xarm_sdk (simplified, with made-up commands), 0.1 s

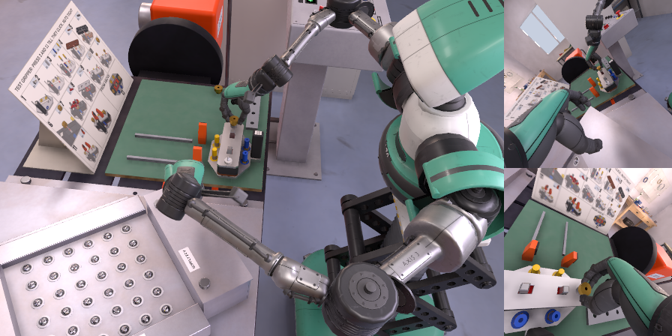R 488 -244 89, 0 1 -100, 87 -49 -1, 15, tips 14 30 124, 24 62 125, 6 60 125, -10 40 61, -21 40 55. L 560 117 179, 1 -21 -98, -4 98 -21, 67, tips 15 -6 125, 24 -88 126, 6 -88 125, -10 -40 66, -21 -39 59. Base. Camera 480 752 951, -4 -68 -73, -100 -2 7
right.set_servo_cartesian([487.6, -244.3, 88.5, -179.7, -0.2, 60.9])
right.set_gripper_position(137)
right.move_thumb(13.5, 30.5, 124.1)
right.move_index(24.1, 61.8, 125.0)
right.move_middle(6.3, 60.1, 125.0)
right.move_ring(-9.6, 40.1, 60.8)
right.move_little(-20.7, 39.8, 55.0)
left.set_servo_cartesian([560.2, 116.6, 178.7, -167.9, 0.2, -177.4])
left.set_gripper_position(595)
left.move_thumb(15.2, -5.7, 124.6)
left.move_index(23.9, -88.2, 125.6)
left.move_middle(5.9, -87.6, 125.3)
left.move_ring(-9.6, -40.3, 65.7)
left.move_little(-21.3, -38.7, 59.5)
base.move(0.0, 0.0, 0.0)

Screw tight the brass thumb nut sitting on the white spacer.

right.set_servo_cartesian([489.2, -244.4, 89.3, -179.8, 0.1, 49.8])
right.set_gripper_position(5)
right.move_thumb(18.5, 57.9, 113.1)
right.move_index(21.6, 48.7, 120.2)
right.move_middle(5.5, 47.4, 119.1)
right.move_ring(-9.7, 40.6, 58.1)
right.move_little(-20.9, 39.7, 54.0)
left.set_servo_cartesian([560.4, 116.6, 178.3, -167.9, 0.2, -177.4])
left.set_gripper_position(599)
left.move_thumb(15.3, -5.8, 124.6)
left.move_index(23.8, -88.4, 125.6)
left.move_middle(5.9, -87.8, 125.3)
left.move_ring(-9.7, -40.4, 65.4)
left.move_little(-20.9, -38.7, 58.9)
base.move(0.1, 0.0, 0.0)
